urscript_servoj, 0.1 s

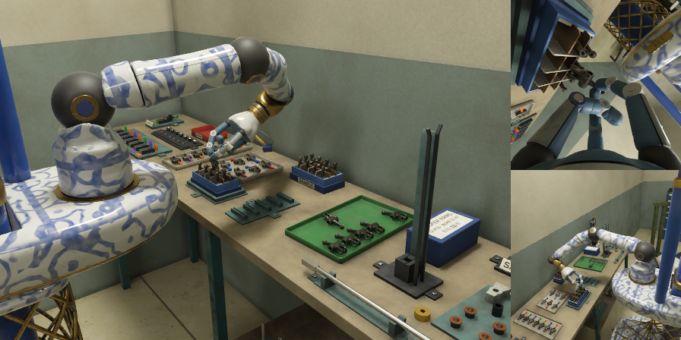R joints 15 79 55 69 -23 101 -147, 416 158 112, -83 11 -55, -56 -16 81, 14, tips 0 28 100, 8 3 143, -8 3 144. Torso joints 523. Base. Camera -178 -898 539, 53 77 -37, 81 -58 -4
servoj([0.2548, 1.3810, 0.9626, 1.2091, -0.3941, 1.7662, -2.5668])
rq_move(230)
set_thumb([0.000, 0.028, 0.100])
set_index([0.008, 0.003, 0.143])
set_middle([-0.008, 0.003, 0.144])
set_torso([0.523])
set_base([0.000, 0.000, 0.0000])

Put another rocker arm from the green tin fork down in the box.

servoj([0.2543, 1.3846, 0.9629, 1.2047, -0.3951, 1.7663, -2.5709])
rq_move(255)
set_index([-0.001, 0.003, 0.139])
set_middle([0.000, 0.002, 0.140])
set_base([0.000, 0.000, 0.0001])
